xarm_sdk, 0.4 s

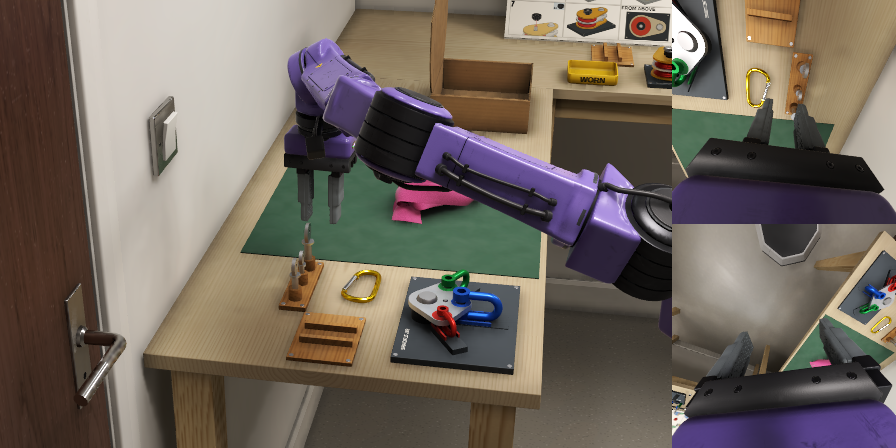R 345 -99 352, 0 0 -100, 0 100 0, 94. L 602 370 130, -3 2 -100, 67 74 -1, 32. Camera -700 1032 839, 79 -42 -45, -47 -88 0
right.set_servo_cartesian([345.0, -98.7, 351.7, 180.0, 0.0, 179.9])
right.set_gripper_position(850)
left.set_servo_cartesian([602.3, 370.1, 129.7, -179.6, -2.1, 137.7])
left.set_gripper_position(287)

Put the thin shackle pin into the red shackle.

right.set_servo_cartesian([344.9, -99.0, 351.7, 180.0, 0.0, 179.9])
left.set_servo_cartesian([620.8, 393.3, 94.8, -180.1, 0.0, 141.5])
